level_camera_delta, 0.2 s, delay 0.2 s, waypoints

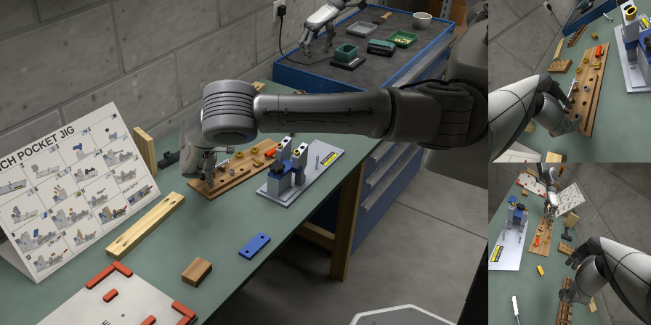R 236 684 1552, 0 100 1, -93 0 -37, 51, tips 13 17 134, 25 85 136, 7 85 135, -11 44 71. L -100 887 1156, 0 100 0, -6 0 -100, 14, tips 15 -30 134, 17 -72 135, 7 -47 81, -11 -44 71. Base. Camera 1806, 0 59 81, 100 0 0

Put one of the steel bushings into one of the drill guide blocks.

R500500500499501500499t500499500i500500500m500500500r500500499 L500506500501498499501t500500500i500500500m500500500r500500499
